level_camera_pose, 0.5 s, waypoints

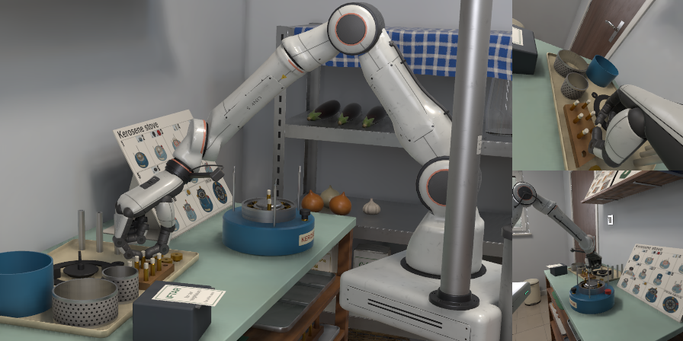R -230 569 1700, -6 100 -4, -88 -7 -47, 0, tips 25 53 154, 26 78 156, 9 62 101, -14 57 90, -30 56 81. Base. Camera 607, 0 21 98, 100 -2 0
R442642675494600496412493453000t500500500i500500500m500500500r500500500l500500500 B500500500

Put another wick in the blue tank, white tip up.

R443638675494600496412493454000t501507497i501493497m500500493r500501493l500502495
